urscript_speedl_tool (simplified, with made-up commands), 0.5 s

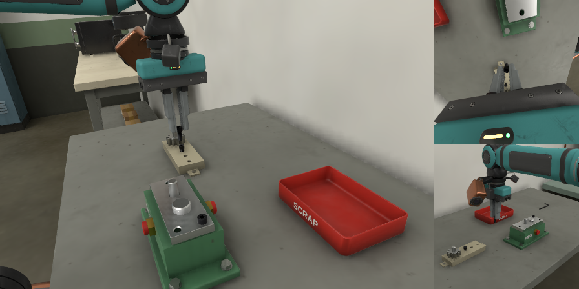R -84 187 512, 0 100 -1, -92 -1 -40, 12. Camera 323, -3 42 91, 100 7 0

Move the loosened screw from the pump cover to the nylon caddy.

speedl(in_tool([-0.135, -0.046, 0.092, 0.00, 0.01, 0.03]), a=5)
rq_move(255)
